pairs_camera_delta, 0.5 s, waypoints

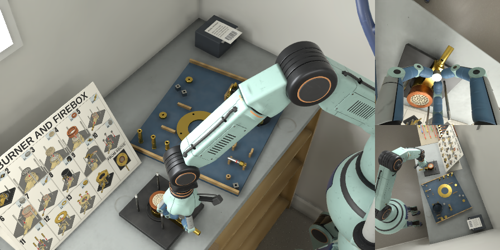R -14 252 1307, 0 63 78, -60 62 -50, 19, tips 0 -18 132, 14 8 132, -15 9 132. Base. Camera 1229, 0 -62 -78

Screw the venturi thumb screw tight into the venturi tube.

position x=+0 y=+0 z=-1 rotation rx=+0.1 ry=+18.9 rz=+23.6 grip=-19 thumb thumb_x=+0 thumb_y=+8 thumb_z=-4 index index_x=-9 index_y=-5 index_z=-6 middle middle_x=+8 middle_y=-6 middle_z=-5 | base forward=-1 left=+0 turn_left=+0.0
